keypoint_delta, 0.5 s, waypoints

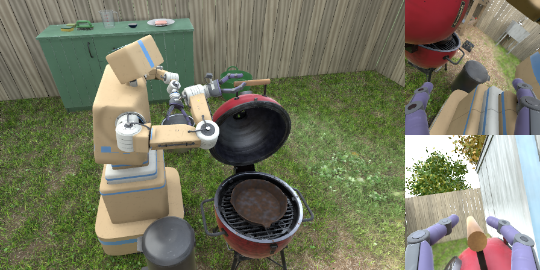R 164 492 1030, 95 -32 3, 10 20 -98, 44, tips 0 -30 146, 0 31 146. L -134 791 1156, 18 40 -90, -75 -54 -39, 126, tips 0 75 146, 0 -74 147. Camera 1478, -1 61 79, 100 1 0

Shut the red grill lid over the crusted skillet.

R521518506500503496499502505i500500500 L500500500
